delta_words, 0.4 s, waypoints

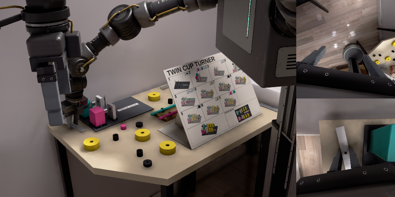R -337 652 1189, -20 97 16, 63 0 77, 21. L -155 229 498, 0 100 0, -12 0 99, 110. Camera 668, -2 42 91, 100 4 0

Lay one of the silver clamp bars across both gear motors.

R right 27 up 82 away 12 tipaway 3 cw 6 tipright 5 close 21 L right 0
